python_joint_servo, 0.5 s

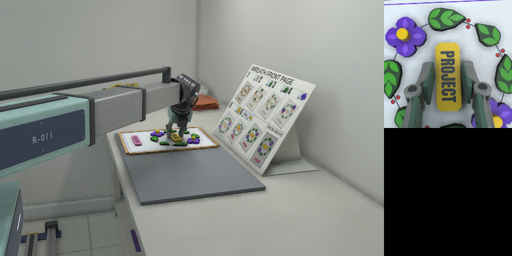R joints -48 87 184 185 25 -62 -49, 604 744 38, 0 56 -83, 100 0 0, 32. Torso joints 564. Base. Camera 253 -558 476, 29 91 -30, 95 -30 2
arm.servo_j([-0.839, 1.513, 0.184, 0.185, 0.436, -1.083, -0.850])
arm.gripper.move(0.032)
torso.move(0.564)
base.move(0.000, 0.000, 0.000)

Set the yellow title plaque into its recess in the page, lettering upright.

arm.servo_j([-0.839, 1.536, 0.183, 0.184, 0.432, -1.103, -0.840])
arm.gripper.move(0.034)
